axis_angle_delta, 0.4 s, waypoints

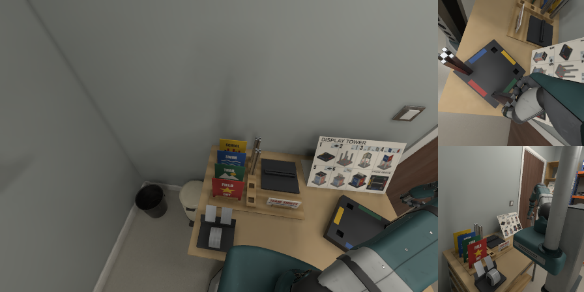R 496 -481 259, -22 -56 -80, 29 74 -60, 17, tips 16 37 123, 22 67 95, 5 70 100. Base. Head 18 50. Camera 13 196 937, 61 20 -77, 30 -95 0

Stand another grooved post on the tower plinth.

position: 0.0 0.0 -1.4; rotation: 0.18 -0.20 -0.96 0.8; gripper: 0.2; thumb: 0.1 0.8 -0.2; index: 0.0 -0.1 0.0; middle: 0.0 -0.1 0.0
base: 0.0 0.0 0.1
